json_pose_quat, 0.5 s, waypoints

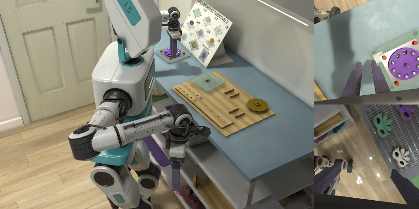R 323 -392 197, 0 0 -100, 0 -100 0, 128. L 152 629 74, 0 1 -100, -43 90 1, 23. Base. Camera 428 -1289 1194, -15 78 -61, 98 18 -2
{"right": {"position": [0.323, -0.392, 0.197], "rotation": [0.000, 1.000, 0.000, 0.000], "gripper": 0.128}, "left": {"position": [0.152, 0.629, 0.074], "rotation": [0.001, 0.218, -0.976, -0.004], "gripper": 0.023}, "base": [0.000, 0.000, 0.000]}

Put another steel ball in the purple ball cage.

{"left": {"position": [0.238, 0.448, 0.074], "rotation": [0.003, 0.063, -0.998, 0.001]}}
